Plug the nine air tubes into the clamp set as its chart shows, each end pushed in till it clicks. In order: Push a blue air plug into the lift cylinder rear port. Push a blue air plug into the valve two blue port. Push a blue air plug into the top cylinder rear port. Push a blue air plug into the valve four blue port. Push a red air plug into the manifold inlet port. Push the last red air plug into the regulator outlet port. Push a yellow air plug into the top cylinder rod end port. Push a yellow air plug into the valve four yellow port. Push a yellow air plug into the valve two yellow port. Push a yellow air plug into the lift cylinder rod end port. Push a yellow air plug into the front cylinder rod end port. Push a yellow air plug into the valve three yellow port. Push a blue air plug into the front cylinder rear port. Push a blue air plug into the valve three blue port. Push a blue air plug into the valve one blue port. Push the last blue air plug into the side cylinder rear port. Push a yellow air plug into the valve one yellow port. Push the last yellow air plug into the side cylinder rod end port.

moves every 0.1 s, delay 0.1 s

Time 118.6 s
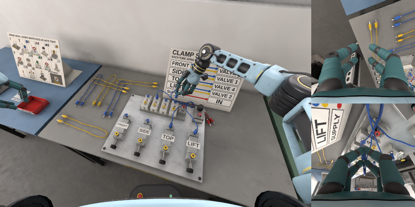C552 R534619361459591489527500404000t519497632i519508633m481510633r481494633e589560298 L362598330512599492557500582025t519520631i519480631m481480631r481520631e375552260 E499552

R501510499
R501515498
R501516498
R501514498
R501510499
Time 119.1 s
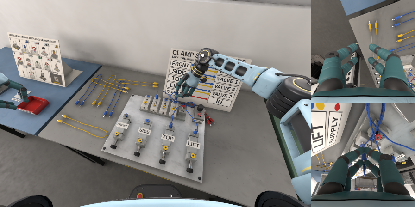C552 R534624361459591488527500404000t519497632i519508633m481510633r481494633e588562298 L362598330512599492557500582025t519520631i519480631m481480631r481520631e375552260 E499552

R502506501
R503503505501500500500
R504501508503500500500
R504499510507500499500
R504499511510500497500
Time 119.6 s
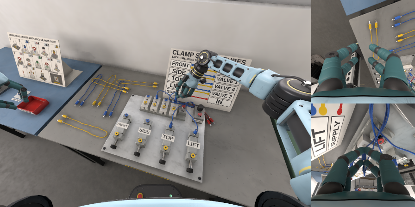C552 R535626363460591490527501404000t519497632i519508633m481510633r481494633e587563298 L362598330512599492557500582025t519520631i519480631m481480631r481520631e375552260 E499552

R505500512512500497500
R505500511511500497500
R504500509510500497500
R502499506507500498500
R501499502
